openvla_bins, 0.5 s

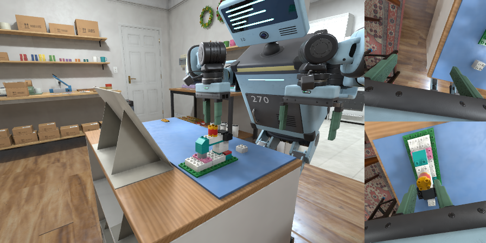R 100 -5 609, 5 98 21, -59 -15 80, 36. L 341 23 509, 3 97 24, -60 -18 78, 110. Base. Camera 304, -2 -97 -24

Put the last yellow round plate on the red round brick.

104 103 202 131 128 129 214 128 128 128 128 128 128 255 128 128 128
